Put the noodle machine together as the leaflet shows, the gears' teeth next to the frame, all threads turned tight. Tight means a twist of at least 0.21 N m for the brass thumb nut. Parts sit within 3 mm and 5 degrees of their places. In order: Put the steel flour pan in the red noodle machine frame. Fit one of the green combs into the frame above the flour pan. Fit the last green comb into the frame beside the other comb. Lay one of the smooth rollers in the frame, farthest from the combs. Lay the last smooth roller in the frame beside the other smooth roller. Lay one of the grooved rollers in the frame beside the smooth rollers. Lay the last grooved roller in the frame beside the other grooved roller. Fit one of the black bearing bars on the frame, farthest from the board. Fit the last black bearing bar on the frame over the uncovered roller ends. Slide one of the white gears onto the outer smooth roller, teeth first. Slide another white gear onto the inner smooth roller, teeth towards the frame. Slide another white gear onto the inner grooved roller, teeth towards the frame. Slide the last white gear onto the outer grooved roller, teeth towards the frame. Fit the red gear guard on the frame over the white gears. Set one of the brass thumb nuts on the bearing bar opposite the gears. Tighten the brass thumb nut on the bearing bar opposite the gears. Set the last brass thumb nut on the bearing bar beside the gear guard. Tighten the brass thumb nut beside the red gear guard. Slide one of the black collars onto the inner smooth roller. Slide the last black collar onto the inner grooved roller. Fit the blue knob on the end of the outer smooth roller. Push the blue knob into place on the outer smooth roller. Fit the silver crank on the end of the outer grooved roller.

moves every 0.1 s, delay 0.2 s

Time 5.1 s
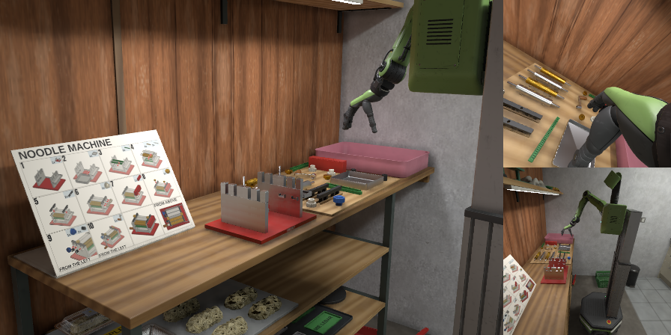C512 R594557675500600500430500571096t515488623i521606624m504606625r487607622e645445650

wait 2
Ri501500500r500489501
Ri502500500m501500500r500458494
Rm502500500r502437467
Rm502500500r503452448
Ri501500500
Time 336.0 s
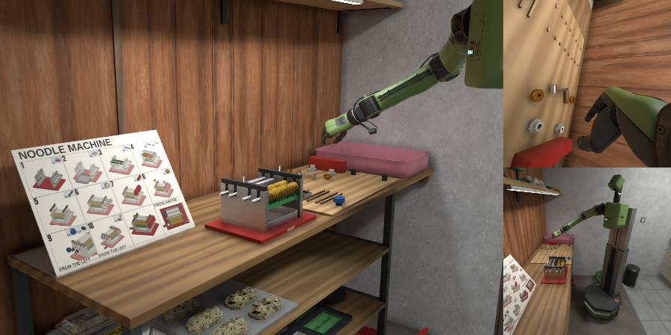C512 R577578726488567573402505480018t515524624i515570626m506544574r490540566e666505683

R504536505497510502500
R503534503497508501500
R503531502498503501500
R502527502499500501500
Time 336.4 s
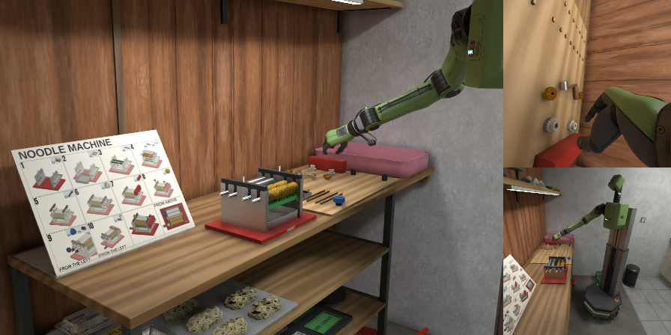C512 R579589727492569572401501488018t515524624i515570626m506544574r490540566e666520675

R501523502
R500519500
R500514499
R500507499
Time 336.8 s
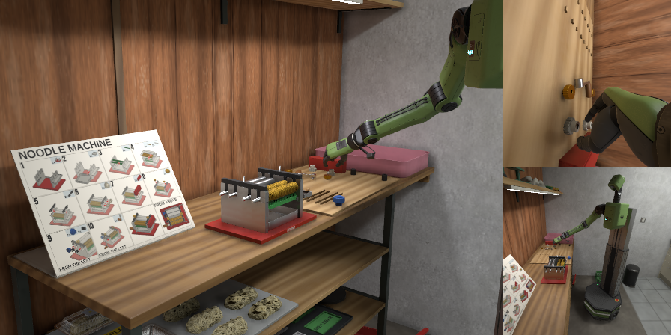C512 R580602728495571571400500493018t515524624i515570626m506544574r490540566e662530668

hold
hold
Rt500504500i500495500
R500500500t500505500i500494500
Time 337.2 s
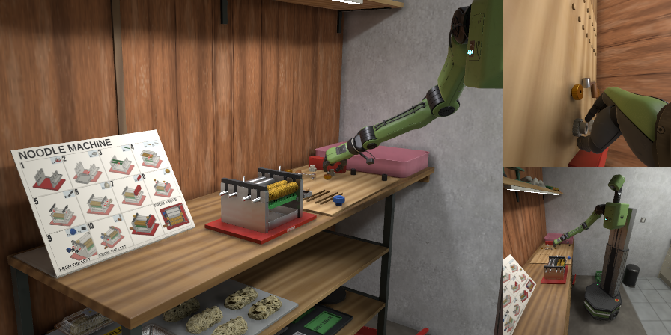C512 R580607728494571571400500492018t515524624i515570626m506544574r490540566e660533666

Rt500505500i500494500
Rt500504500i500494500
Rt500504500i500494500
Rt501500500i500497499
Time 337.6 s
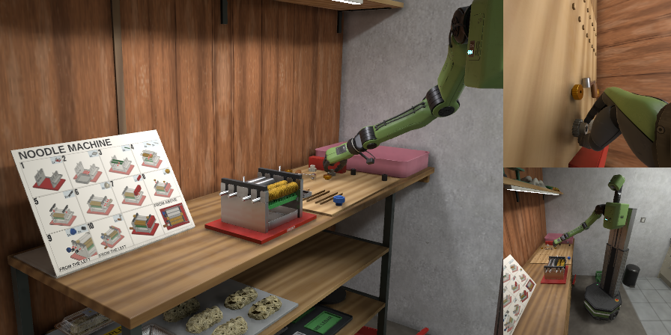C512 R580607728495571571400500492010t515529624i515564626m506544574r490540566e660533666

Rt501507498i501492497m500500499
Rt501514496i502487495m500500497r500500497
Rt502518494i503484494
Rm500500497r500500497
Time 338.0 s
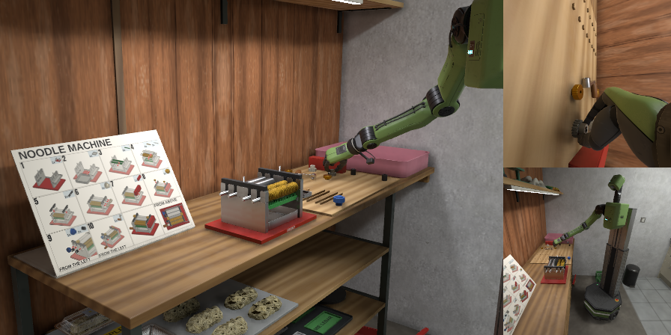C512 R580607728495571571400500492008t515529624i515561625m506544574r490540565e660533666

Rt502518495m500500497r500500497
Rm500500497
Rt501512497i501489497m500500497r500500497
R500497500t501507498i501493498m500500497r500501497
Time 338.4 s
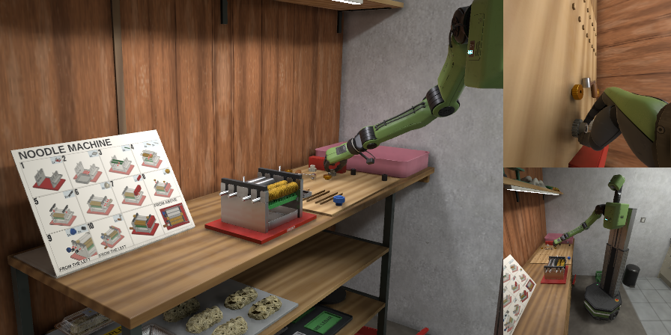C512 R580607728495571571400500492007t515530624i516560625m506544570r490540561e660533666

R500485500i501493498m500500497
R500469501m500500497r500501498
R501453501500501500500t501508498m500500497r500501499
R501447497499502500500
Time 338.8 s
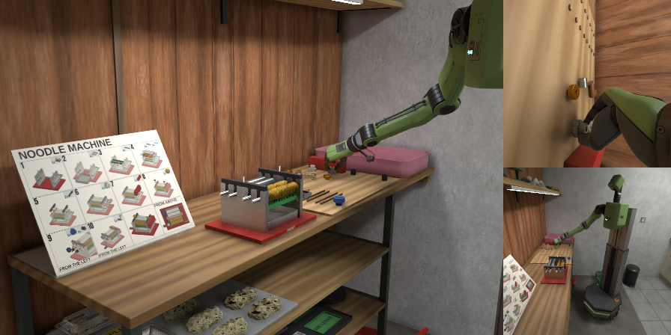C512 R580604729495571571400500493008t515530624i516561625m506544566r490541558e661531667

R497460484495502503500t501509498i501492498m500501499r500501499
R494480469489502506500t501511497i501490497r500501499
R490505451483501510500t501513496i501489496
R486522437478500513500m500500499
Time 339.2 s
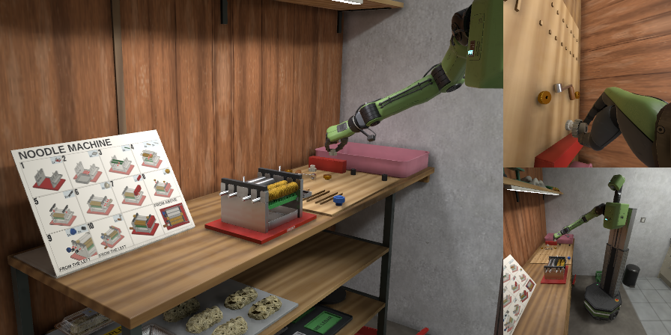C512 R579585724494574567400497495008t515530624i516561626m507545563r490542556e668513679

R482527429476499515500
R479522425476498517500i502487496
R476514423476498517500t502514496i503486495
R474506423476498518500t502516496i503484495
